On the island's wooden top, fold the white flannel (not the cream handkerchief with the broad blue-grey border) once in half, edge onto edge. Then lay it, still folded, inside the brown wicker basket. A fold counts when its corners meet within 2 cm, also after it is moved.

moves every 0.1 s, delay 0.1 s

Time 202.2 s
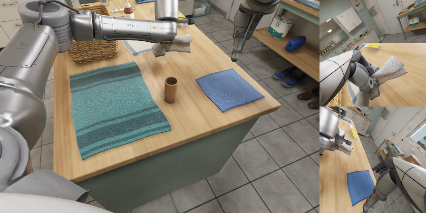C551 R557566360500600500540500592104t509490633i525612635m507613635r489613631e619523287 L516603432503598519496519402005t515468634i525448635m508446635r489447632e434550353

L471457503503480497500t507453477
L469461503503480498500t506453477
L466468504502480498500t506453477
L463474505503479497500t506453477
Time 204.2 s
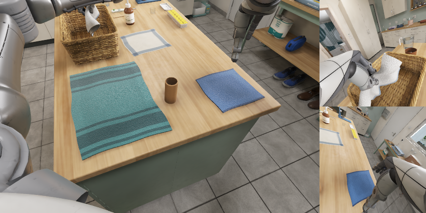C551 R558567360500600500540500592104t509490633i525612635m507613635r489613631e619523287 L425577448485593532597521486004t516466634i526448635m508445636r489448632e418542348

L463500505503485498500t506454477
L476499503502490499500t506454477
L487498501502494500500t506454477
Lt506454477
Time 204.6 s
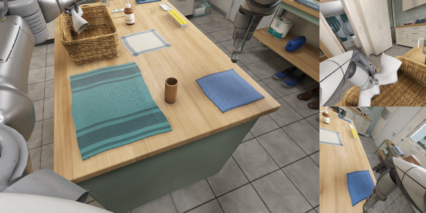C551 R558567360500600500540500592104t509490633i525612635m507613635r489613631e620523286 L408578451481593531598517509004t516466634i526448635m508445636r489448632e423544350

Lt506454477
Lt506454477
Lt506454477
Lt506454477
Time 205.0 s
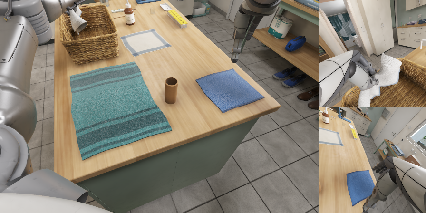C551 R558567360500600500540500592104t509490633i525612635m507613635r489613631e619523287 L405578452479593531598517513004t516466634i526448635m508445637r489448632e424545350

Lt506454477
L502498497t506454477
Lt506454477
Lt506454477
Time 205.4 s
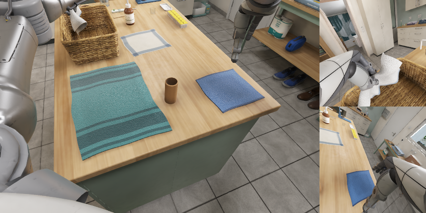C551 R558567360500600500540500592104t509490633i525612635m507613635r489613631e619523287 L406578452479593531598517513004t516466634i526448635m508445637r489448632e424545350

Lt506454477
Lt506454477
L501500497t506454477
L501504495498499500500t506454477
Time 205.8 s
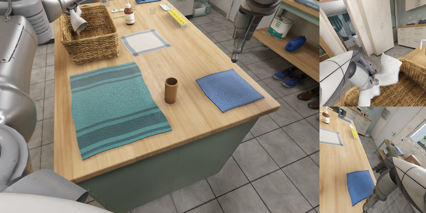C551 R558567360500600500540500592104t509490633i525612635m507613635r489613631e619523287 L406578451479593531598517513004t516466634i526448635m508445637r489448632e424545350

L501510492496499501500t506454477
L502520488493498501500t506454477
L501529484490498502500t506454477
L502535482488497502500t506454477
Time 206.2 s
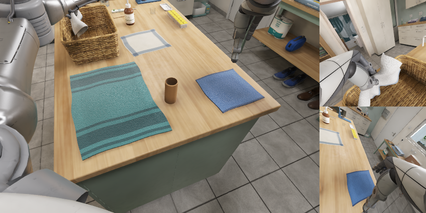C551 R558567360500600500540500592104t509490633i525612635m507613635r489613631e619523287 L406582449478594526597519513004t516466634i526448635m508445637r489448632e425547351

L502534482488497502500t506454477e514515504
Re499503501 L502530486491498501500t506454477e515514503
L500523492495499501500t506454477
L499518498499500500500t506454477
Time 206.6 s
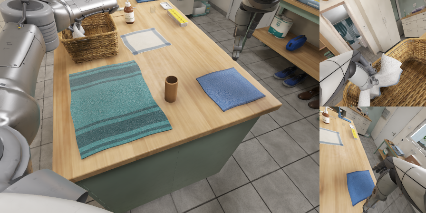C551 R558566360500600499540500592104t509490633i525612635m507613635r489613631e619522286 L406595443475596511596523512004t516466634i526448635m508445637r489447632e427551351

L498518502502500499500t506454477
L498515506504500499500t506454477
L498513506504501499500t506454477
L498511505504501499500t506454477
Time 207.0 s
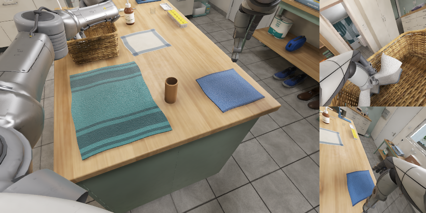C551 R558567360500600500540500592104t509490633i525612635m507613635r489613631e619523287 L406604445476596512597522512004t516466634i526448635m508445637r489447632e431557352

L498509503t506454477
L499505500502500500500t506454477
Lt506454477
Lt506454477
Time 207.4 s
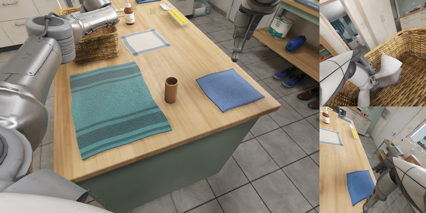C551 R558567360500600500540500592104t509490633i525612635m507613635r489613631e619523286 L405609448478596515597521512004t516466634i526448635m508445637r489447632e434560352

Lt506454477
Lt506454477
Lt506454477
Lt506454477
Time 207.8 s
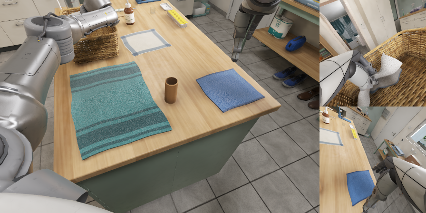C551 R558567360500600500540500592104t509490633i525612635m507613635r489613631e619523287 L405609448477596516597521512004t516466634i526448635m508445637r489447632e433560352

Lt506454477
Lt506454477
Lt506454477
Lt506454477
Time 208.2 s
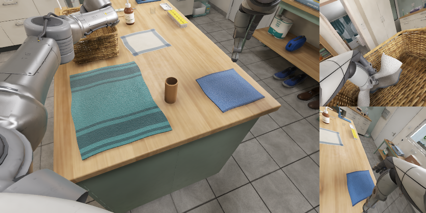C551 R558567360500600500540500592104t509490633i525612635m507613635r489613631e619523286 L405609448477596516597521512004t516466634i526448635m508445637r489447632e433560352

Lt506454477
Lt506454477
Lt506454477
L502499496501500499500t506454477
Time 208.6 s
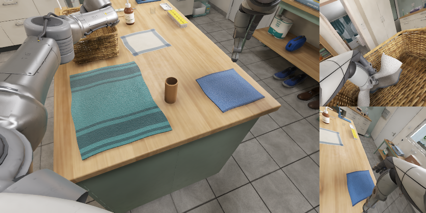C551 R558567360500600500540500592104t509490633i525612635m507613635r489613631e619523286 L405609448477596516597521512004t516466634i526448635m508445637r489447632e433560352

L504501498502500498500t506454477
L506504499502500496500t506454477
L508506501502500494500t506454477
L510507502503500493500t506454477
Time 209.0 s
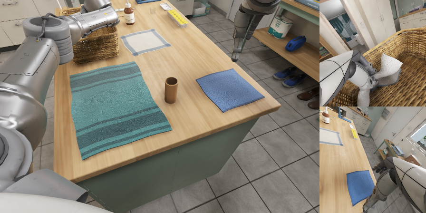C551 R558567360500600500540500592104t509490633i525612635m507613635r489613631e619523287 L406610448480596517598518512004t516466634i526448635m508445636r489448632e433560352

L512507502503500494500t506454477
L512506502503501494500t506454477
L513505502503501494500t506454477
L512505501503501494500t506453477
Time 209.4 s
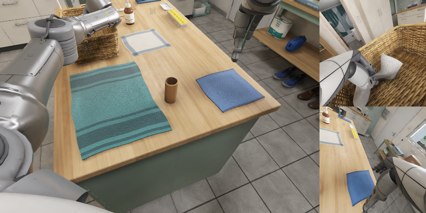C551 R558567360500600500540500592104t509490633i525612635m507613635r489613631e619523286 L411614451489597521599509512004t516467634i526448635m508445636r489448632e435561352

L512506501503501494500t506453477
L511507500502501494500t506453477
L510507500502500493500t507453477
L509506499502500493500t507453477
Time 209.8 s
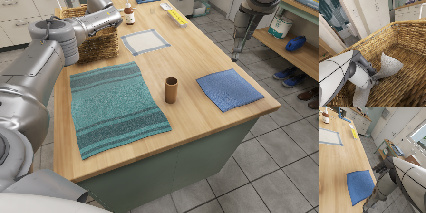C551 R558567360500600500540500592104t509490633i525612635m507613635r489613631e619523287 L415616452496597524599501511004t516467635i526448635m508445636r489448632e435562352

L507505498502500494500t507453477
L504504497501500496500t507453477
L502502497t507453477
Lt507453477
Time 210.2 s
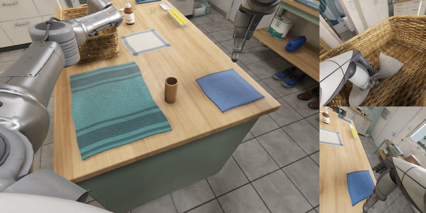C551 R558567360500600500540500592104t509490633i525612635m507613635r489613631e619523287 L418619454505596527599492510004t516467635i526448635m508446636r489448632e435563353

Lt507453477
Lt507453477
Lt507453477
Lt507453477
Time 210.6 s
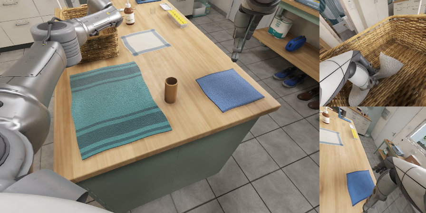C551 R558567360500600500540500592104t509490633i525612635m507613635r489613631e619523287 L418619454505596526599492510004t516467635i526448635m508446636r489448632e436563353

L501499496t505458481i494518491m497511494r500502498
L502498496500500501500t501483494i499495500m499491500r499484502
L502497497t497514500i501470502m500466502r499465501
L502496497t496527499i500461500m500463500r500462500
